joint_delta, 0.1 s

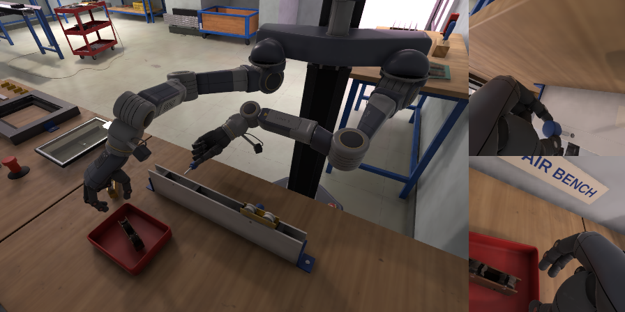R joints 46 94 -75 53 59 -76 43, 663 -447 101, 0 0 -100, 80 -60 0, 38, tips 15 20 124, 24 74 125, 6 73 125, -10 40 66, -22 39 59. L joints -29 78 -84 72 14 -63 -55, 461 -327 82, 97 -24 4, 14 69 71, 7, tips 15 -32 124, 16 -63 125, 7 -45 63, -10 -43 56, -22 -42 51. Torso joints 417. Base. Camera 934 -25 575, -71 -27 -65, -33 94 -2

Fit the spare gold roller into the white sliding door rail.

R565494510541496488504501t500500500i500501500m500500500r500500500l500500500 L501498499500498501501493t502484495i503517494m500500501r500500500l500500500 T501 B500500500
